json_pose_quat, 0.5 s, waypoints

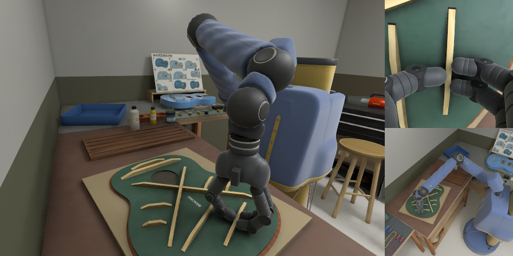R 707 307 22, -2 3 -100, -39 92 3, 4, tips 0 -14 158, 15 12 160, -15 12 160. Base. Camera 1038 541 377, -60 -73 -33, -78 62 3
{"arm": {"position": [0.707, 0.307, 0.022], "rotation": [0.005, 0.200, -0.980, -0.015], "gripper": 0.004, "thumb": [0.000, -0.014, 0.158], "index": [0.015, 0.012, 0.160], "middle": [-0.015, 0.012, 0.160]}, "base": [0.000, 0.000, 0.000]}

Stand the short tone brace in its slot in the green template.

{"arm": {"gripper": 0.016, "thumb": [0.000, -0.021, 0.158], "index": [0.015, 0.018, 0.160], "middle": [-0.015, 0.018, 0.160]}}
